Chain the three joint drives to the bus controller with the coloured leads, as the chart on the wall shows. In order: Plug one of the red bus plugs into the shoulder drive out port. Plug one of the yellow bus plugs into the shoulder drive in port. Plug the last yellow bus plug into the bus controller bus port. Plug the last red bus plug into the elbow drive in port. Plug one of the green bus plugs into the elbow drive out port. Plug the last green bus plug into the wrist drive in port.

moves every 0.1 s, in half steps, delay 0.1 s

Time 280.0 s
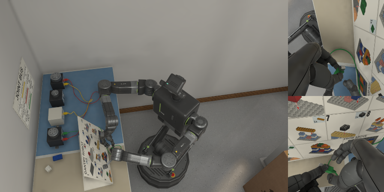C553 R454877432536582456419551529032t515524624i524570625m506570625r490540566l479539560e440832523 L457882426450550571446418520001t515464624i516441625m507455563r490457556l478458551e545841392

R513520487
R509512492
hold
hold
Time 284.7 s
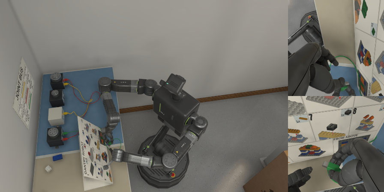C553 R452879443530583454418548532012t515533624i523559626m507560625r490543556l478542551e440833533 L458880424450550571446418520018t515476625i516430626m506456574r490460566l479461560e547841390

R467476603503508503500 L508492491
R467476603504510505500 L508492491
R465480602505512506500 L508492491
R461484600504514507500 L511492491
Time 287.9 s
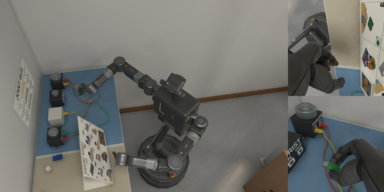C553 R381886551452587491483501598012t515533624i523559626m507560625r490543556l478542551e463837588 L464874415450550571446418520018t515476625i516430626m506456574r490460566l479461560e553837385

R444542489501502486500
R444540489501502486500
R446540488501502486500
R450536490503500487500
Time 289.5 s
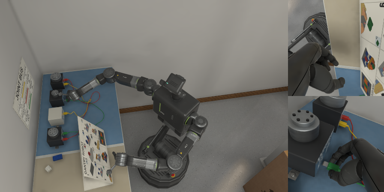C553 R355901546463593493482500598012t515533624i525559626m506559625r490543556l478542551e446841562 L464874415450550571446418520018t515476625i516430626m506456574r490460566l479461560e553837385

R490496498
R493496498
R496496498
hold
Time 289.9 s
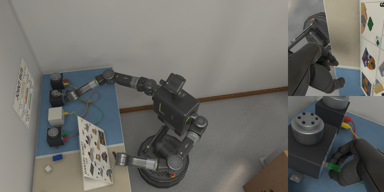C553 R353901546463593493483500598012t514533624i524559626m506559625r490543556l478542551e445842559 L464874415450550571446418520018t515476625i516430626m506456574r490460566l479461560e553837385

Rt503513496i499495498m500495498
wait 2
R497496497498502501500
R495496497498504501500
R493494495500506500500
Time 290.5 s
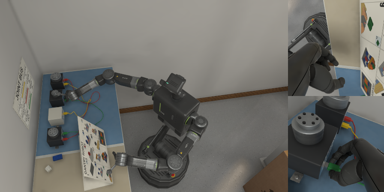C553 R352901546463593493483500599012t514533624i524559625m506560625r490543556l478542551e445842559 L464874415450550571446418520018t515476625i516430626m506456574r490460566l479461560e553837385

R493494495501506502500
Rt505513496
hold
R499496498498500501500
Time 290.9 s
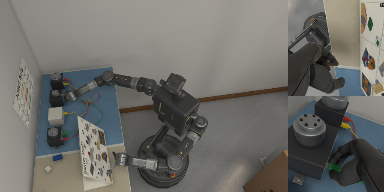C553 R351901546462593495486500599012t513533624i524559625m506560625r490543556l478542551e444842556 L464874415450550571446418520018t515476625i516430626m506456574r490460566l479461560e553837385

hold
hold
R502496499t503506498i499497499m500497499
R503496497t501500500i500500501m500499500
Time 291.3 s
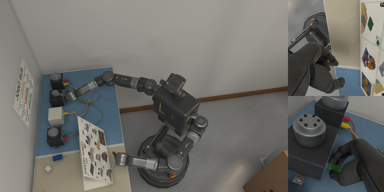C553 R351901546462593495487500599011t514533624i524559625m506560625r490543556l478542551e444842555 L464874415450550571446418520018t515476625i516430626m506456574r490460566l479461560e553837385

R504494499t500499500i500501500m500501500
R506494498t500499500i500502500m500502500
R510496499495506504500t500498500i500502499m500503500
R517498502491512508500t500497500i500503500m500503500
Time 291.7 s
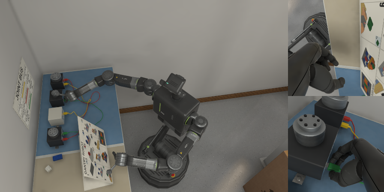C553 R351901546462592494486500599015t513531624i525561626m506561626r490543556l478542551e444842556 L464874415450550571446418520018t515476625i516430626m506456574r490460566l479461560e553837385

R524500504485520513500t500498500e508492525
R528500505483524517500i500502500
R527500504481526518500t501500500r500499502l500499501
R527500504480526517500r500498506l500498505 L503496500
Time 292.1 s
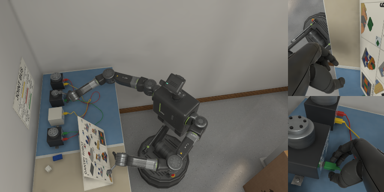C553 R355901546454588492498508600020t513529624i525564626m506564626r490543556l478542551e446841561 L464874415450550571446418520018t515476625i516430626m506456574r490460566l479461560e553837385

R521500503483522514500t501500500i499500500r500498504l500498504
R517500502488516510500r500498507l501499506
R511498501
Rr500499505l501500504
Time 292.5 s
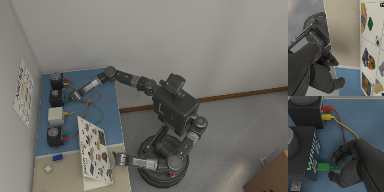C553 R358902547444582490511520597020t514529624i524564626m506564626r490541561l478539555e448841566 L464874415450550571446418520018t515476625i516430626m506456574r490460566l479461560e553837385

Rr500500502
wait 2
R502496499t501505500i500495500m500494500
hold
R500496500i500494500m500494500
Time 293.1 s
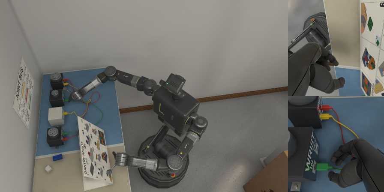C553 R359902547443582490512521597019t514530624i524563626m506563626r490540566l479539559e448841566 L464874415450550571446418520018t515476625i516430626m506456574r490460566l479461560e553837385

R500496500t500504500i500494500m500494500
R500498500t500504500i500494500m500494500
R500498497t500504500i500494500m500494500
Ri500494499m500494499
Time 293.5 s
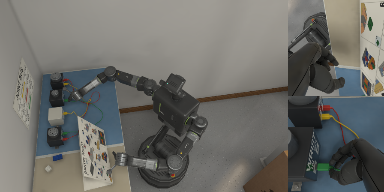C553 R358902547443582490512521597005t515535624i524556626m506555626r490540566l479539559e448841566 L464874415450550571446418520018t515476625i516430626m506456574r490460566l479461560e553837385

R499496498t500499500i500499499m500493499
Rt500502499i499497499m500497499
R496496498t501511497i498494498m500495497r500500499
Rt501513497i499493498r500501498l500500498
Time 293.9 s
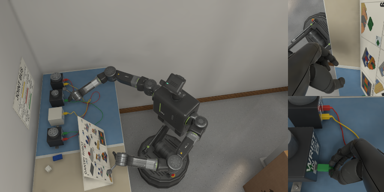C553 R358902547444582490513521597003t515534625i524554626m506551626r490540566l479539559e448841565 L464874415450550571446418520018t515476625i516430626m506456574r490460566l479461560e553837385

R496496495t502513497i499493498m499495497
R492496494498504501500t502513496i499492497r500500498l500500498
R489496491498508501500t502514495i498491497m499493496r500500498l500500498
R485496489500510503500t502510497i498492498m500494498
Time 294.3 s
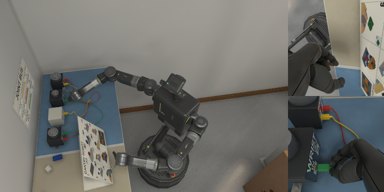C553 R358902547444582491514521597000t514537625i524553626m506552626r490541564l479539557e447841565 L465874415450550571446418520018t515476625i516430626m506456574r490460566l479461560e553837385

R484498487500510503500t502508498i498494498m500495498
R480498485498510501500
R481498487500508500500t502509497i499493497m499494497l501500501
R484496487500504503500t502511497i499493497
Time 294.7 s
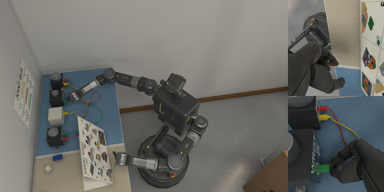C553 R356902546443582495522521595000t514537625i524552626m506551626r490541562l478539556e445842560 L465874415450550571446418520018t515476625i516430626m506456574r490460566l479461560e553837385

R484498490
Rt503512496i498493497m500493497l500500499
hold
R485500489498498501500t504514495i498492497m500492496r500500499
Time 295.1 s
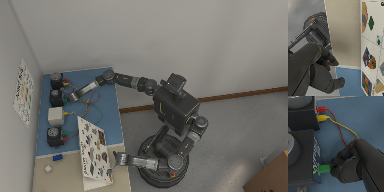C553 R356901546443582497524520595000t513538624i524551626m506551626r490541562l479539556e445842558 L465874415450550571446418520018t515476625i516430626m506456574r490460566l479461560e553837386

Rt504515495i498491497m499491496
Rt504517494l500501499
R487498490500494503500i497490496r500501499
R493498495500488503500t504519493m500490495
R500498497498484501500t504520492i496489495
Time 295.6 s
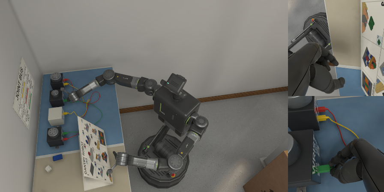C553 R356901546443582497523520595000t513538624i524552626m505551626r490541561l478540555e445842558 L465874415450550571446418520018t515476625i516430626m506456574r490460566l479461560e553837386

R506496501498482501500t504521492i497488495m500489494
R507496499498484501500t504523491i497487495r499500499l500500499
hold
Rt503525489i495486494m497488493
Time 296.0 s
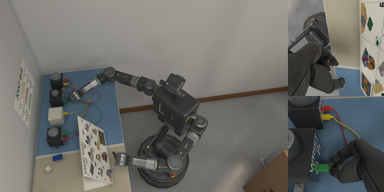C553 R357901547443582490513521597000t515538625i525552626m508551626r490541560l478540554e447841564 L464874415450550571446418520018t515476625i516430626m506456574r490460566l479461560e553837385

R498494494t503527489i494485494m497487493r500501499
R495494494t503528488m496486492l501500499
R496496495i496483493r500501499
R496498495t506530487m500486492r500500499
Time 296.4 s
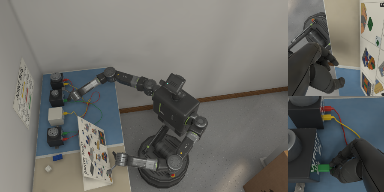C553 R356901547443582490513521597000t513538625i522552626m506550626r490542559l478540554e447841564 L464874415450550571446418520018t515476625i516430626m506456574r490460566l479461560e553837385

Rt506531486i498482492
Rt506532485i501481492m497485491r500500499
Rt506533485l500501499
Rt506534483i495481491m498484490
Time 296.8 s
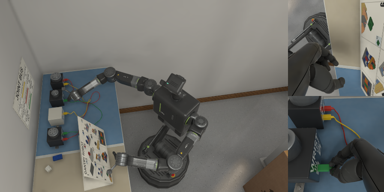C553 R356901547444582490513521597000t513538625i524552626m507550626r490542558l479540553e447841564 L465874415450550571446418520018t515476625i516430626m506456574r490460566l479461560e553837385

R496496495
R499496496t504523490i497490495m499492494r500500501l501499501
R501496494t502502497i500505499m500508498r500498503l501498503
R502496496t501487500i501516500m500519500r500498507l501498506
R507492499t501483500i500516499m499519500
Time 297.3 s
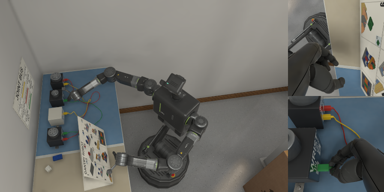C553 R356901546444582490513521597000t514539624i524554626m507552625r490542559l479540553e447841564 L464874415450550571446418520018t515476625i516430626m506456574r490460566l479461560e553837385

R517480504t500483501i499516499m499516501
R529464507t500493500i499508499m500505500r500500502l500500502
R543446508t500499500i500502500
R552436509
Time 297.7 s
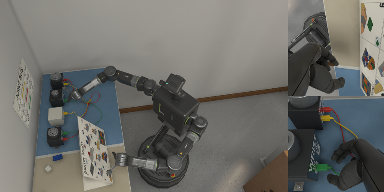C553 R359898547443582490513521597034t515522624i524571625m506571625r490540565l479539558e448840567 L464874415450550571446418520018t515476625i516430626m506456574r490460566l479461560e553837385

R549438509
R540450508
R524470504
hold
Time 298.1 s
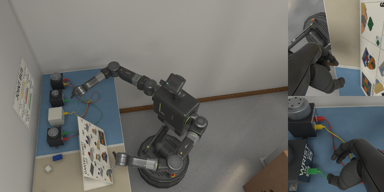C553 R368887548443582490512521597032t515523624i524570625m506570625r490540566l479539559e453838576 L464874415450550571446418520018t515476625i516430626m506456574r490460566l479461560e553837385

hold
hold
R517488486496492498500t500494500i500506500m500506500
R530476470495486497500t500493500i500507500m500507500
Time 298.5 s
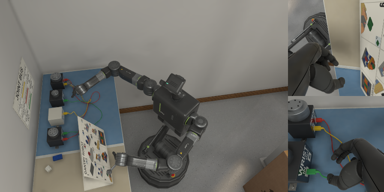C553 R369886548443582490513521597032t515523624i524570625m506570625r490540566l479539559e454838577 L464874415450550571446418520018t515476625i516430626m506456574r490460566l479461560e553837385

R545466454491478495500
R552462444489474493500m500503500
R558458438488470492500
R557458437487470490500t500499500
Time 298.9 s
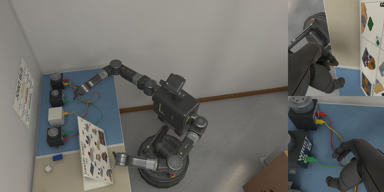C553 R376881540448583478500526597046t515517624i524577625m506577625r490540566l479539559e457837580 L464874415450550571446418520018t515476625i516430626m506456574r490460566l479461560e553837385

R555460438487470490500
R555460438485470492500
R557458437486470493500
R555460441488472492500
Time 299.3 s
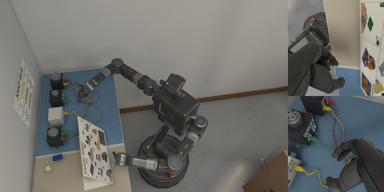C553 R387873527459582461483535592047t515516624i524577625m506578625r490540566l479539559e459836583 L464874415450550571446418520018t515476625i516430626m506456574r490460566l479461560e553837385

R546466449489476493500
R535474461491482495500
R520486478495490497500
R509492492
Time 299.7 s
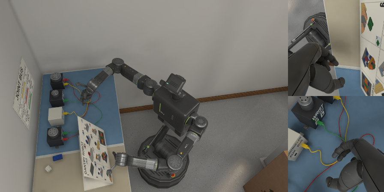C553 R396867516470581449470542585047t515516624i524577625m506578625r490540566l479539559e459836583 L464874415450550571446418520018t515476625i516430626m506456574r490460566l479461560e553837385

R504496499500498500500
hold
hold
hold
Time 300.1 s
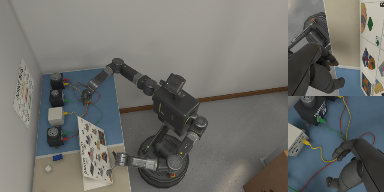C553 R397866515472580448468543584047t515516624i524577625m506578625r490540566l479539559e459836583 L464874415450550571446418520018t515476625i516430626m506456574r490460566l479461560e553837385

hold
hold
hold
hold
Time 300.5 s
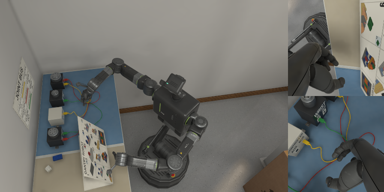C553 R397866515472580448468543584047t515516624i524577625m506578625r490540566l479539559e459836583 L464874415450550571446418520018t515476625i516430626m506456574r490460566l479461560e553837385

hold
hold
hold
hold
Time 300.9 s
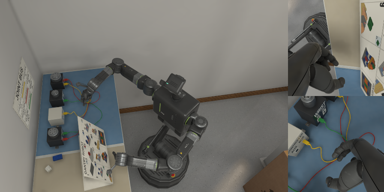C553 R397866515472580448468543584047t515516624i524577625m506578625r490540566l479539559e459836583 L464874415450550571446418520018t515476625i516430626m506456574r490460566l479461560e553837385

done
